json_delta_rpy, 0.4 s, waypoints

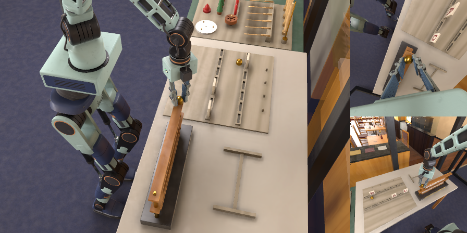R 397 -104 207, 0 1 -100, 76 65 1, 26. Base. Camera 565 -934 1145, -14 62 -77, 98 22 0

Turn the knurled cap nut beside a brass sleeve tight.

{"arm": {"position": {"x": -1.8, "y": -0.7, "z": -0.1}, "rotation": {"roll": 0.0, "pitch": 0.0, "yaw": -51.8}, "grip": 0.00}}
